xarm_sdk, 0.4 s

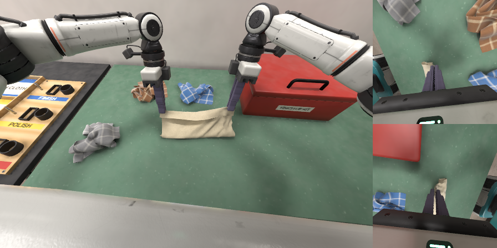R 502 -126 903, -24 6 -97, -97 1 24, 7. L 476 136 886, -25 -5 -97, 97 -2 -25, 2. Base. Head 6 54. Camera 142 7 1268, 58 6 -81, 10 -99 0
right.set_servo_cartesian([501.5, -126.5, 903.3, 165.8, 3.1, -91.2])
right.set_gripper_position(47)
left.set_servo_cartesian([475.7, 135.7, 886.2, -165.5, 3.1, 89.8])
left.set_gripper_position(14)
base.move(0.0, 0.0, 0.0)
head.move(5.8, 54.4)

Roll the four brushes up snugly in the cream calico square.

right.set_servo_cartesian([522.3, -125.9, 861.7, 163.4, 2.9, -91.3])
right.set_gripper_position(35)
left.set_servo_cartesian([492.2, 135.7, 853.1, -163.4, 3.0, 89.9])
left.set_gripper_position(33)
base.move(0.0, -0.1, 0.0)
